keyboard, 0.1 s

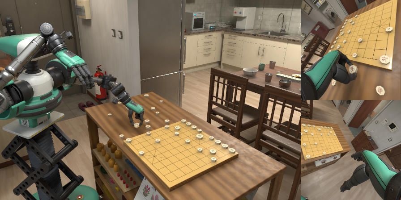R -288 323 925, 0 100 0, 93 0 -37, 96, tips 15 -12 123, 21 106 124, 4 106 125, -13 107 122, -28 104 102. L -87 676 1221, 0 100 -1, -98 0 22, 14, tips 15 -26 124, 15 -65 125, 6 -45 63, -10 -42 56, -22 -42 51. Base. Camera 751, -1 40 92, 100 2 0

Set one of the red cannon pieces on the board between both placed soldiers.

L> d10 f1 s17 q8 x14
